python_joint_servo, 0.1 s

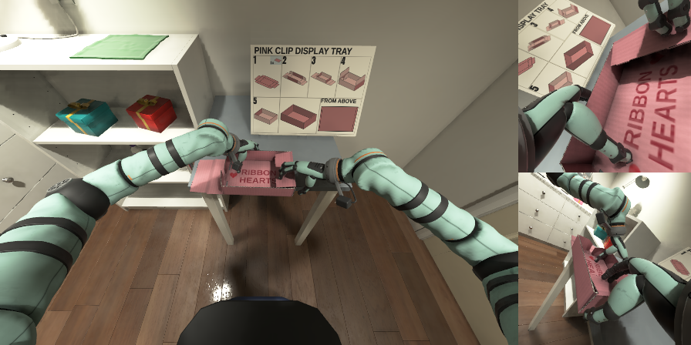R joints 41 54 -29 120 87 -59 20, 476 -94 846, 2 36 -93, 59 75 30, 59, tips 13 5 105, 18 75 106, 3 80 105. L joints 70 40 -54 94 72 -69 44, 593 36 813, 4 -4 -100, -77 64 -6, 81, tips 13 11 102, 17 -80 106, 3 -90 105. Torso joints 161. Base. Head 0 39. Camera 197 -1 1266, 61 0 -79, 0 -100 0
right.servo_j([0.719, 0.947, -0.514, 2.103, 1.523, -1.027, 0.347])
right.gripper.move(0.059)
right.move_thumb(0.013, 0.005, 0.105)
right.move_index(0.018, 0.075, 0.106)
right.move_middle(0.003, 0.080, 0.105)
left.servo_j([1.228, 0.703, -0.940, 1.636, 1.248, -1.210, 0.771])
left.gripper.move(0.081)
left.move_thumb(0.013, 0.011, 0.102)
left.move_index(0.017, -0.080, 0.106)
left.move_middle(0.003, -0.090, 0.105)
torso.move(0.161)
base.move(0.000, 0.000, 0.000)
head.move(0.001, 0.681)

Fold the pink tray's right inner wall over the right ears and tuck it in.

right.servo_j([0.774, 0.921, -0.524, 1.996, 1.706, -1.060, 0.081])
right.gripper.move(0.010)
right.move_thumb(0.015, 0.040, 0.097)
right.move_index(0.017, 0.052, 0.103)
right.move_middle(0.003, 0.064, 0.103)
left.servo_j([1.201, 0.704, -0.937, 1.641, 1.205, -1.168, 0.752])
left.gripper.move(0.069)
left.move_thumb(0.011, 0.006, 0.103)
left.move_index(0.018, -0.078, 0.107)
left.move_middle(0.004, -0.090, 0.105)
